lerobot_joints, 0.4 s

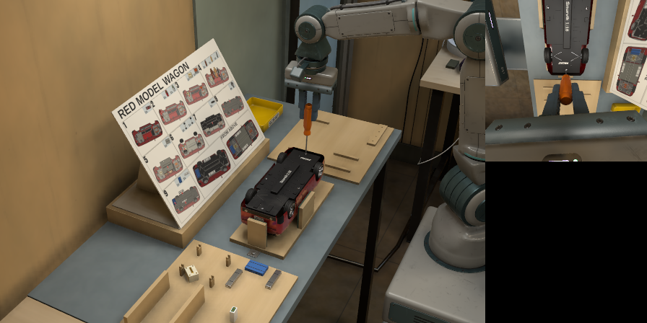R joints -46 2 -47 105 2 73 -99, 456 -1 214, 1 0 -100, 99 12 1, 17. Torso joints 369. Camera -48 1219 983, 40 -72 -57, -88 -48 -2
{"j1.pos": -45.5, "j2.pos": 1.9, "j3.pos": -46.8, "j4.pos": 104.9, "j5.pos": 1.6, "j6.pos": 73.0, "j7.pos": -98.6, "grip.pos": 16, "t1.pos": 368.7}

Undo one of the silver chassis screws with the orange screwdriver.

{"j1.pos": -41.7, "j2.pos": 2.5, "j3.pos": -43.1, "j4.pos": 104.7, "j5.pos": 1.6, "j6.pos": 73.1, "j7.pos": -153.5, "grip.pos": 0, "t1.pos": 368.4}
